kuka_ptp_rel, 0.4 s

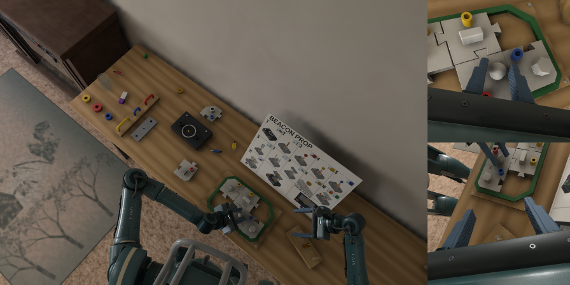R joints 17 65 1 110 -65 97 -63, 361 -289 164, -5 70 -71, 100 8 1, 76. L joints 80 20 -108 124 -153 56 70, 362 -86 41, 42 -58 -70, -82 -57 -1, 33. Torso joints 356. Base. Camera 127 -41 1324, 38 10 -92, 24 -97 -1

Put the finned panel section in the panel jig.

R: PTP_REL {A1 -0.06, A2 0.02, A3 0.06, A4 0.07, A5 0.01, A6 -0.02, A7 0.03}
L: PTP_REL {A1 2.00, A2 1.25, A3 1.38, A4 2.63, A5 2.60, A6 1.21, A7 -0.43}
L: GRIP(33.7)
